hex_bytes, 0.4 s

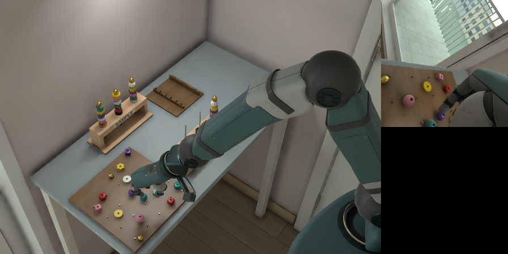R -91 1011 684, 0 98 18, -100 -1 4, 14, tips 15 26 125, 15 67 126, 7 43 74. Base. Camera 1090, 1 74 67, 100 -2 0

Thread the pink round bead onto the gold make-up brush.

9C58F28EA80D8687CBD98800800800800800800800800800800800800
